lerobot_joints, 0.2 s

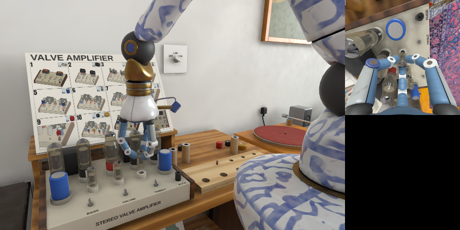R joints -41 25 1 114 -1 40 -93, 394 274 922, 0 0 -100, -71 70 0, 14, tips 0 -16 145, 13 8 145, -13 7 145. Torso joints 547. Base. Camera -84 456 1151, 84 -48 -25, -49 -87 1
{"j1.pos": -40.5, "j2.pos": 24.7, "j3.pos": 0.7, "j4.pos": 114.1, "j5.pos": -1.4, "j6.pos": 40.1, "j7.pos": -93.1, "grip.pos": 10, "thumb_x.pos": 0.0, "thumb_y.pos": -15.6, "thumb_z.pos": 145.1, "index_x.pos": 13.3, "index_y.pos": 7.5, "index_z.pos": 144.9, "middle_x.pos": -12.7, "middle_y.pos": 7.2, "middle_z.pos": 145.2, "t1.pos": 547.3, "forward.pos": 0.0, "left.pos": 0.0, "turn_left.pos": 0.0}

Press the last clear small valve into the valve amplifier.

{"j1.pos": -41.6, "j2.pos": 24.9, "j3.pos": 0.1, "j4.pos": 114.8, "j5.pos": -2.4, "j6.pos": 38.8, "j7.pos": -91.8, "grip.pos": 0, "thumb_x.pos": 0.0, "thumb_y.pos": 3.3, "thumb_z.pos": 134.2, "index_x.pos": -9.8, "index_y.pos": -6.3, "index_z.pos": 129.0, "middle_x.pos": 10.4, "middle_y.pos": -7.5, "middle_z.pos": 129.2, "t1.pos": 547.2, "forward.pos": 0.1, "left.pos": 0.1, "turn_left.pos": 0.0}
